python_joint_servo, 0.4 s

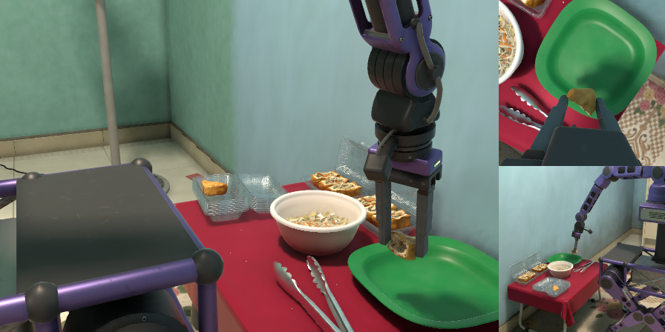R joints 21 89 17 67 -30 19 -19, 592 -83 106, 16 8 -98, 43 -90 0, 41. Torso joints 6. Camera 161 -570 434, 37 87 -33, 92 -39 -1
arm.servo_j([0.374, 1.561, 0.298, 1.167, -0.529, 0.336, -0.335])
arm.gripper.move(0.041)
torso.move(0.006)

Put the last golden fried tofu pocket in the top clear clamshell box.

arm.servo_j([0.339, 1.537, 0.276, 1.215, -0.521, 0.304, -0.295])
